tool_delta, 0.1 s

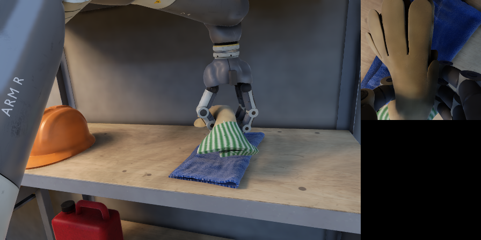R 108 209 620, 2 100 5, 100 -2 5, 25, tips 0 -36 176, 30 13 178, 0 12 178, -30 14 178. Camera 299, -2 28 96, 100 8 0

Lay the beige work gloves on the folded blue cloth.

R508498501500500526485t500503500i500498499m500499499r500498499
